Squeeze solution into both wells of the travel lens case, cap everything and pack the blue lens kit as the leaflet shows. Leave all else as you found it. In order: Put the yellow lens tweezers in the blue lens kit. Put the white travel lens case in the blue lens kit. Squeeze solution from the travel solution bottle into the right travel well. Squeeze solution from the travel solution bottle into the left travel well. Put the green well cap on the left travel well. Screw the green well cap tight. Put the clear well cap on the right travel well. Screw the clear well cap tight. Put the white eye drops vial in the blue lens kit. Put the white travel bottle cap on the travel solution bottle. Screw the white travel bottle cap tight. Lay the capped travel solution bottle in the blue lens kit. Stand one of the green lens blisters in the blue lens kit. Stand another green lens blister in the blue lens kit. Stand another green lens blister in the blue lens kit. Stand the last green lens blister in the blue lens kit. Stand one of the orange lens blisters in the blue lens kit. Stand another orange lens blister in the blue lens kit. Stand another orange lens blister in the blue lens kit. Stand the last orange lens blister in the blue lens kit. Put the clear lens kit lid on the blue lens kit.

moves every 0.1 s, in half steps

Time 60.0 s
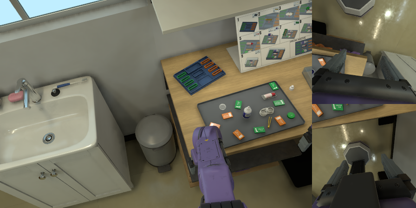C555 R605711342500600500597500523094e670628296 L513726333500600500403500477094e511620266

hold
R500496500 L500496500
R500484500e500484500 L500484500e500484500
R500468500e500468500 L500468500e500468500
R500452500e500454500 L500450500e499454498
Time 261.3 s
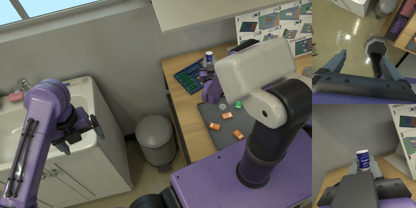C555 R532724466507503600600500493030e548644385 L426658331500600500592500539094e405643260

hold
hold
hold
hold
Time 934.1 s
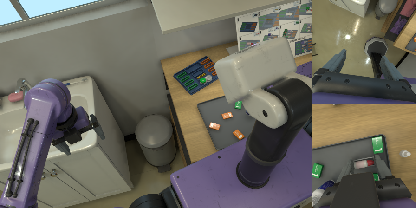C555 R597752426492593537597499523060e637633372 L426657331500600500592500539094e405643260

hold
R500500500500500500497
hold
R500500500500500500497
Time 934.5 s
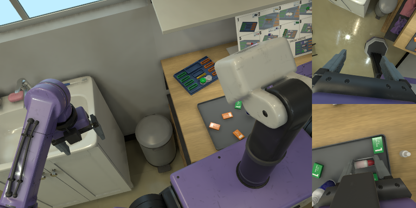C555 R597752426492593537597499523055e637633372 L426657331500600500592500539094e405643260

hold
R500500500500500500497
R500500500500500500497
hold
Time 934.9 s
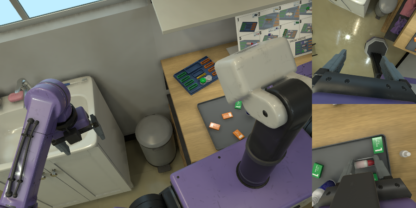C555 R597752426492593537597499523054e637633372 L426657331500600500592500539094e405643260

hold
R500480500500500500497
R494460501
R464440504500496500500
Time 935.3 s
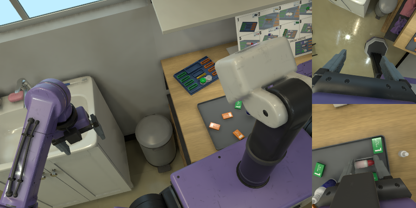C555 R597750426492593537597500523054e636630371 L426657331500600500592500539094e405643260

R428434508500492500500
R393444518500488500500
R375464526498488501500e412470547
R370484540497486499500e399486557
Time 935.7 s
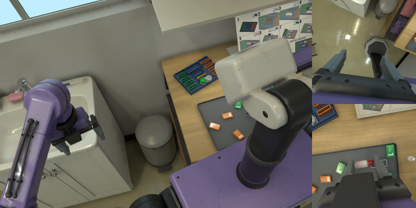C555 R580739429490593536596499529054e624621375 L426657331500600500592500539094e405643260

R372492552498484501500
R372494561500484500500
R374492565501484502500e416524547
R374492567501484502500e430538544
